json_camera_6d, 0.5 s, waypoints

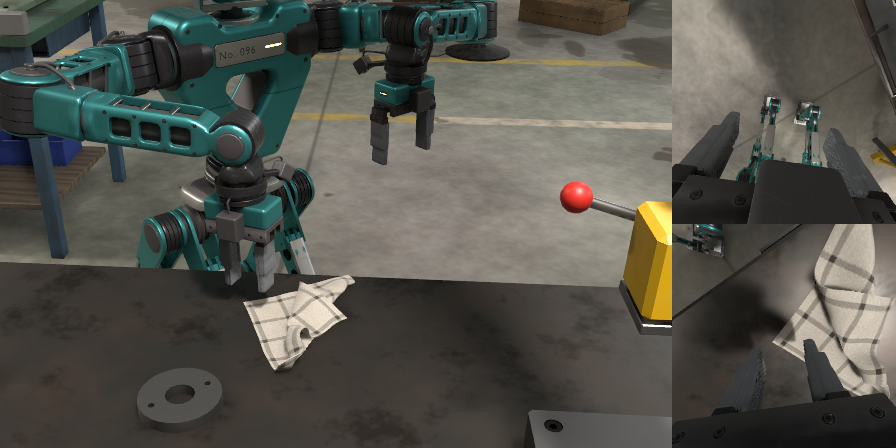R -122 74 1090, 2 89 45, 91 17 -39, 43. L 113 -130 1324, 0 89 46, -76 30 -58, 94. Camera 619, 0 -89 -46
{"right": {"position": [-0.122, 0.074, 1.090], "rotation": [0.421, -0.418, 0.805, 0.907, 0.170, -0.386], "gripper": 0.043}, "left": {"position": [0.113, -0.130, 1.324], "rotation": [0.651, 0.352, -0.672, -0.759, 0.300, -0.578], "gripper": 0.094}}

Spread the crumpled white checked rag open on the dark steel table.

{"right": {"position": [-0.122, 0.107, 1.107], "rotation": [0.420, -0.419, 0.805, 0.907, 0.170, -0.385], "gripper": 0.043}, "left": {"position": [0.113, -0.130, 1.324], "rotation": [0.651, 0.352, -0.672, -0.759, 0.300, -0.578], "gripper": 0.094}}
